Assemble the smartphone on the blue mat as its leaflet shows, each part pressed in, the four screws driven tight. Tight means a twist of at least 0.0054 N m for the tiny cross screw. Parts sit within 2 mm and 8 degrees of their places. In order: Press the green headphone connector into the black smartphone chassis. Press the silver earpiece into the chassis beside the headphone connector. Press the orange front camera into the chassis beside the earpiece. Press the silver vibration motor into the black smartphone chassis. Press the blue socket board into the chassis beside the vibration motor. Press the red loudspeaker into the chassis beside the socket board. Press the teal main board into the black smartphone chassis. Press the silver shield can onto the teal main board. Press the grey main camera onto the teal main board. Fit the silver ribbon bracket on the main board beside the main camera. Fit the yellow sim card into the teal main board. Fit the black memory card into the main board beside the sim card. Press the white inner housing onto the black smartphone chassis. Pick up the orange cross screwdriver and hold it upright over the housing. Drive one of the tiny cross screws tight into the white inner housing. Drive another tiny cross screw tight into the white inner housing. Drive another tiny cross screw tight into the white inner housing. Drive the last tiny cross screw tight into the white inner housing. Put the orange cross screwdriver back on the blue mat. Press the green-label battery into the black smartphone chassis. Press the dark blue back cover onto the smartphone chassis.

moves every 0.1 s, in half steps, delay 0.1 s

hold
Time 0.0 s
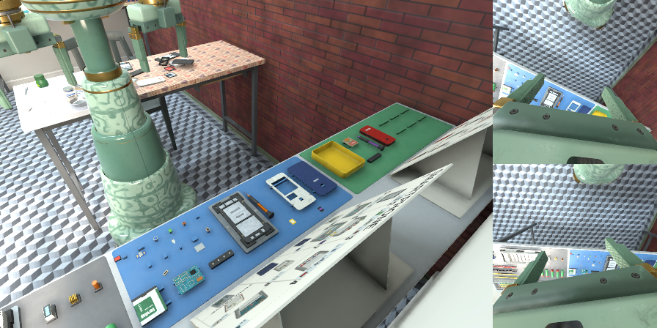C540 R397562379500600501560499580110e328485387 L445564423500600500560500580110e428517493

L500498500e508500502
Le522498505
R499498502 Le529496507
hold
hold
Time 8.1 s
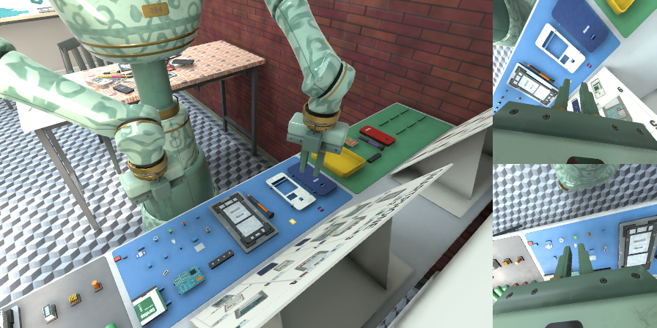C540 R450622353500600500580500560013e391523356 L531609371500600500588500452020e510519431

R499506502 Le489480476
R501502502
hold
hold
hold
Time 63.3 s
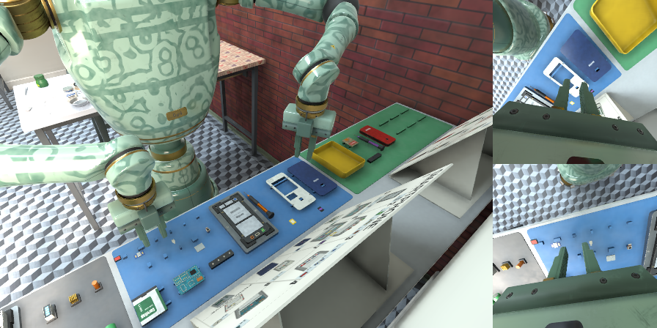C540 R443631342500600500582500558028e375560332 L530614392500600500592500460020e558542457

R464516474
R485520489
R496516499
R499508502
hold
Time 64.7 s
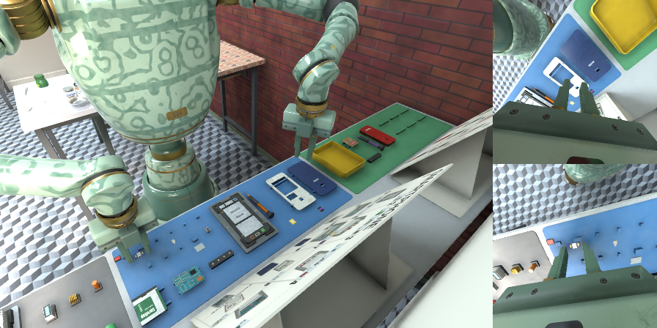C540 R436637338500600500582500558028e367560334 L531614392500600500592500460020e558542457

R499504502
R499504502
R500504500
R498504499
R500500500
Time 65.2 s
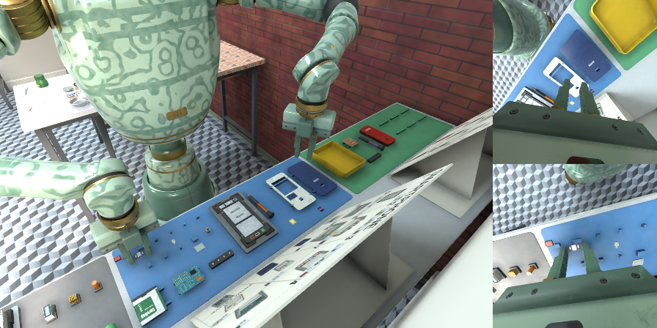C540 R436638338500600500582500558028e368560334 L531614392500600500592500460020e558542457

hold
hold
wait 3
R500500500500500500493
R498500499
hold
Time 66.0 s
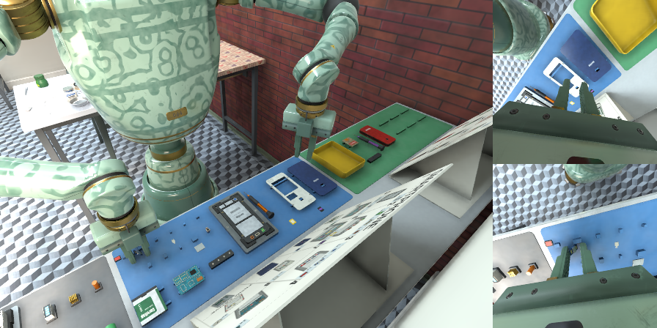C540 R436638338500600500582500558021e368560334 L531614392500600500592500460020e558542457

hold
hold
hold
R499500502500500500507
hold
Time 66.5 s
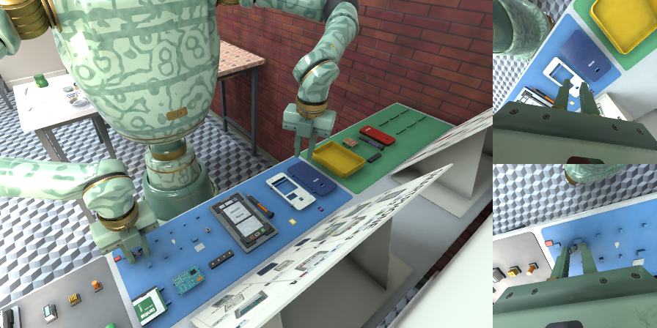C540 R436638338500600500582500558021e367560334 L531614392500600500592500460020e558542457

hold
hold
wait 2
R500498500
R500494500
R500490500
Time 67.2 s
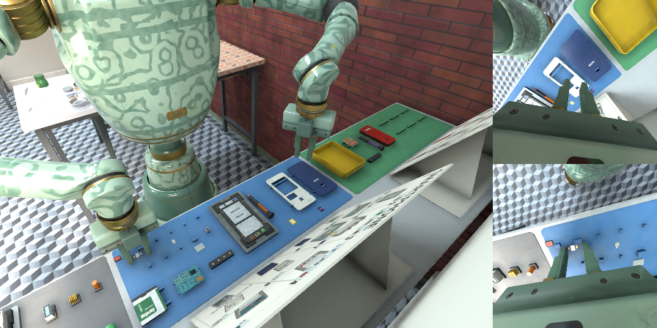C540 R436638338500600501582500558028e367560334 L530614392500600500592500460020e558542457

R500486500
R500486500
R500488500
R500492500
hold
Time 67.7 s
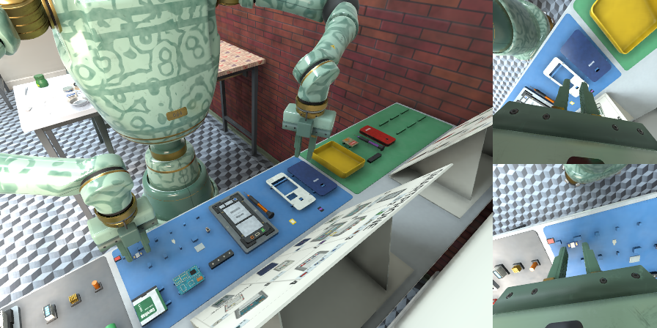C540 R436635338500600500582500557028e367559333 L531614392500600500592500460020e558542457

hold
hold
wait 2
R498486501500486500489
R496474501500470500500
R496480499500452500500
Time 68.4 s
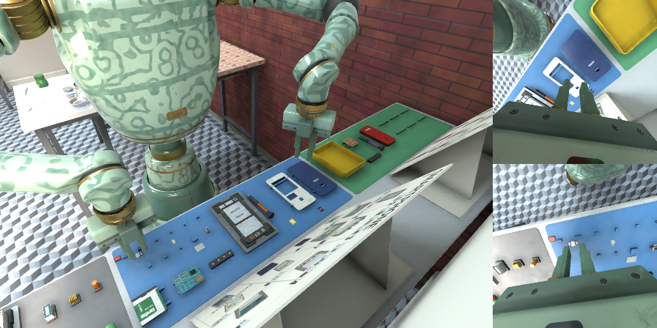C540 R436633338500600500577500563017e367558333 L531614392500600500592500460020e558542457

R496492499500440500500
R498498501500434500500
R496498501500432500500
R496500501500430500500
R496500499500430500500
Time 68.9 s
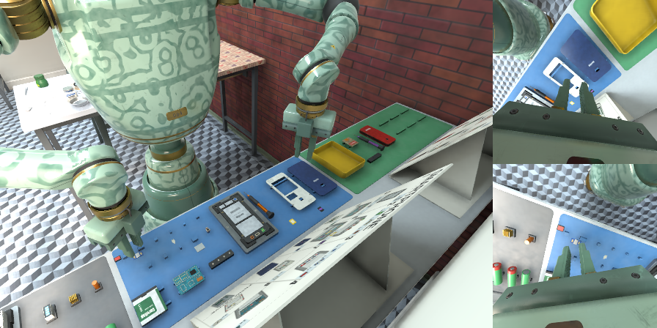C540 R435631337500600500530500595017e365557333 L531614392500600500592500460020e558542457

R494500498499432502500
R494500498499432502500
R496500501500430500500
R496502501500432500500
R496504499500444500500
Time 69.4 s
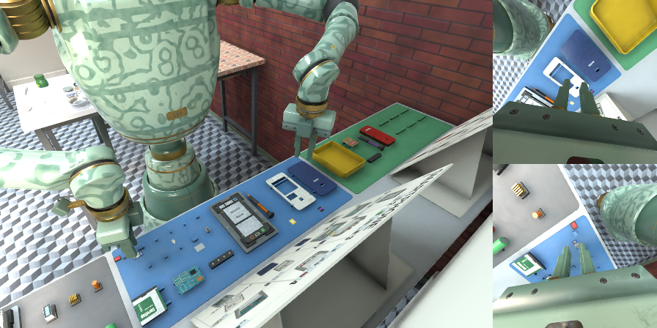C540 R434631337500600500466500594017e364556333 L531614392500600500592500460020e558542457

R496508499500458500500
R498514501500476500500
R499520502
R500514500
R500506500
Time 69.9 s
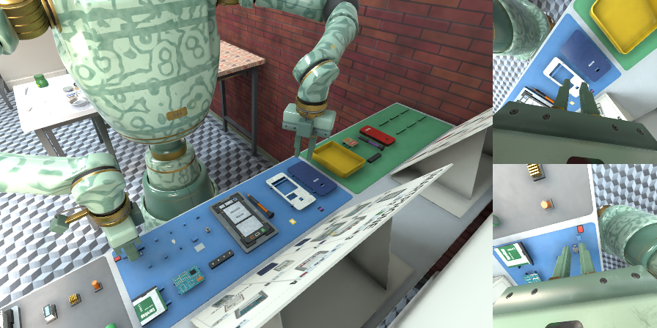C540 R433635337500600500442500582017e364558333 L531614392500600500592500460020e558542457

hold
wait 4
R500502500
R499506502
R499508502
R499508502
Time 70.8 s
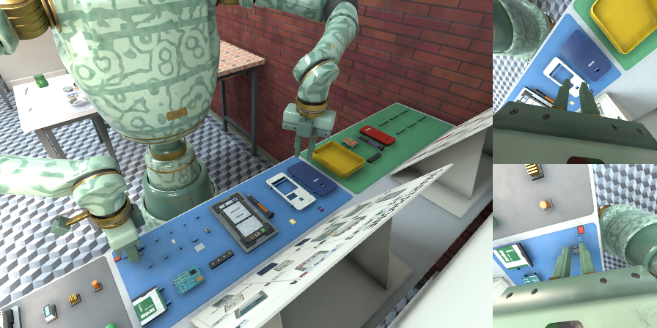C540 R433636337500600500443500582017e364559334 L531614392500600500592500460020e558542457

R499506502
R499504502
R500504500
R500504500
R500504500
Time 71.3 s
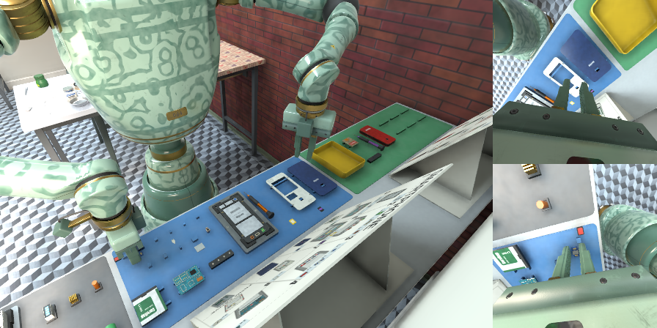C540 R433638337500600500443500582017e365559334 L531614392500600500592500460020e558542457

R500504500
R500500500
hold
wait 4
R500500500500500500493
hold
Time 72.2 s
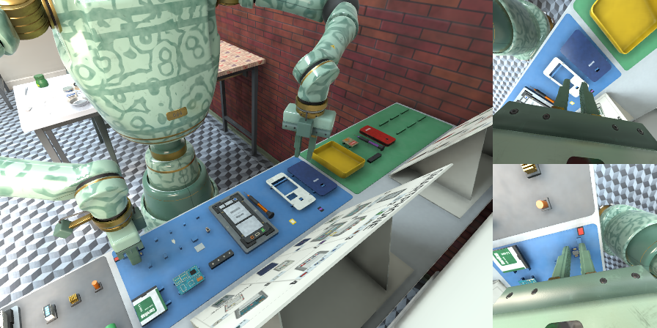C540 R433638337500600500443500582017e365560334 L531614392500600500592500460020e558542457

R500500500
R500500500498500499497
hold
hold
R499478502500500500495
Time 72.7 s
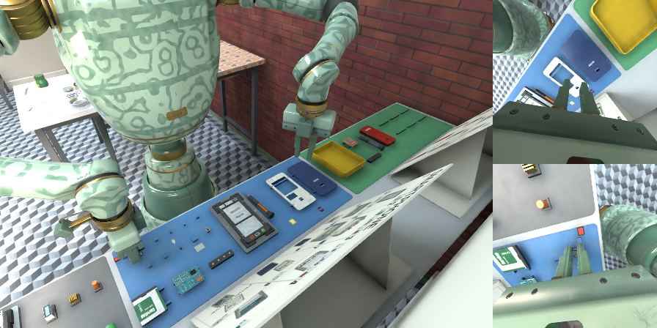C540 R433638337500600500442500582010e365560334 L531614392500600500592500460020e558542457

R505460506
R529464521
R553480539
R570492553
R563496547
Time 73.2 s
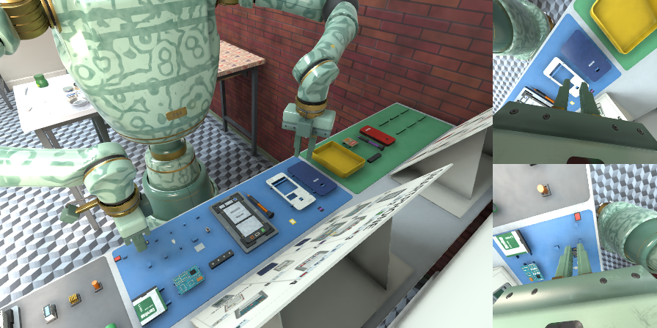C540 R439632341500600500442500582010e370559332 L530614392500600500592500460020e558542457

R532498525
hold
hold
R513500512
R532500525
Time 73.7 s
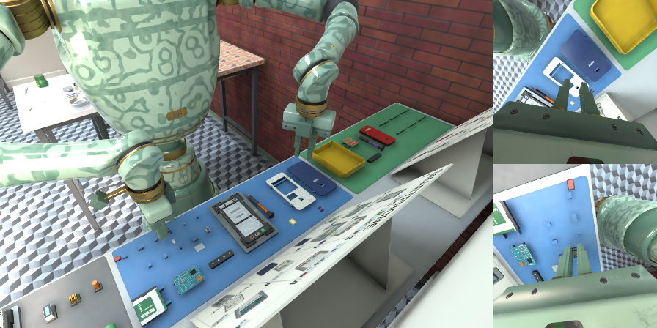C540 R447631347500600500442500582010e378561332 L530614392500600500592500460020e558542457

R548498536
R558498543500498500500
R568498550
R575500556
R578500559
